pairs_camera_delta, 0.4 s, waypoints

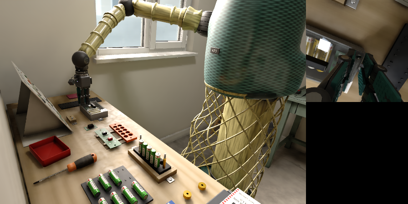R -391 -8 1089, -7 92 38, -71 -31 63, 17. Base. Camera 484, 6 -92 -38

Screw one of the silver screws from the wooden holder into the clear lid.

position x=+3 y=+3 z=-3 rotation rx=-1.4 ry=+16.2 rz=+6.7 grip=-17
